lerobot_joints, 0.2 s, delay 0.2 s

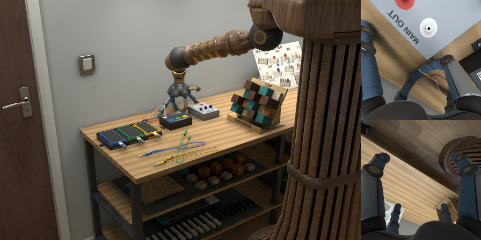R joints 100 83 -89 134 85 -96 -57, 411 -497 283, 0 0 -100, 0 100 0, 195, tips 0 -110 179, 109 0 179, 0 109 179, -109 0 179. L joints 35 70 -100 58 77 -71 41, 816 309 0, 0 0 -100, -97 -26 0, 4, tips 0 12 162, 139 0 163, 0 -12 161, -141 0 162. Torso joints 406. Base. Camera -1331 1165 938, 85 -34 -39, -38 -93 -1
{"right_j1.pos": 100.4, "right_j2.pos": 82.6, "right_j3.pos": -88.7, "right_j4.pos": 133.8, "right_j5.pos": 85.4, "right_j6.pos": -96.0, "right_j7.pos": -57.0, "right_grip.pos": 100, "right_thumb_x.pos": 0.0, "right_thumb_y.pos": -109.6, "right_thumb_z.pos": 178.9, "right_index_x.pos": 109.5, "right_index_y.pos": 0.0, "right_index_z.pos": 179.0, "right_middle_x.pos": 0.0, "right_middle_y.pos": 109.4, "right_middle_z.pos": 179.0, "right_ring_x.pos": -109.4, "right_ring_y.pos": 0.0, "right_ring_z.pos": 179.0, "left_j1.pos": 34.9, "left_j2.pos": 70.0, "left_j3.pos": -99.9, "left_j4.pos": 57.6, "left_j5.pos": 77.5, "left_j6.pos": -71.1, "left_j7.pos": 41.4, "left_grip.pos": 2, "left_thumb_x.pos": 0.0, "left_thumb_y.pos": 11.9, "left_thumb_z.pos": 161.8, "left_index_x.pos": 139.0, "left_index_y.pos": 0.1, "left_index_z.pos": 163.3, "left_middle_x.pos": 0.2, "left_middle_y.pos": -11.7, "left_middle_z.pos": 161.0, "left_ring_x.pos": -140.9, "left_ring_y.pos": -0.2, "left_ring_z.pos": 162.0, "t1.pos": 406.1, "forward.pos": 0.0, "left.pos": 0.0, "turn_left.pos": 0.0}

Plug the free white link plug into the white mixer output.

{"right_j1.pos": 100.5, "right_j2.pos": 82.6, "right_j3.pos": -88.7, "right_j4.pos": 133.8, "right_j5.pos": 85.5, "right_j6.pos": -96.0, "right_j7.pos": -57.0, "right_grip.pos": 100, "right_thumb_x.pos": 0.0, "right_thumb_y.pos": -109.6, "right_thumb_z.pos": 178.9, "right_index_x.pos": 109.4, "right_index_y.pos": 0.0, "right_index_z.pos": 179.0, "right_middle_x.pos": 0.0, "right_middle_y.pos": 109.4, "right_middle_z.pos": 179.0, "right_ring_x.pos": -109.4, "right_ring_y.pos": 0.0, "right_ring_z.pos": 179.0, "left_j1.pos": 35.6, "left_j2.pos": 70.6, "left_j3.pos": -99.4, "left_j4.pos": 59.3, "left_j5.pos": 77.4, "left_j6.pos": -72.1, "left_j7.pos": 42.2, "left_grip.pos": 0, "left_thumb_x.pos": 0.0, "left_thumb_y.pos": 10.4, "left_thumb_z.pos": 160.7, "left_index_x.pos": 135.9, "left_index_y.pos": 0.0, "left_index_z.pos": 165.5, "left_middle_x.pos": 0.2, "left_middle_y.pos": -9.2, "left_middle_z.pos": 159.7, "left_ring_x.pos": -136.8, "left_ring_y.pos": -0.3, "left_ring_z.pos": 165.0, "t1.pos": 405.9, "forward.pos": 0.1, "left.pos": 0.0, "turn_left.pos": 0.0}
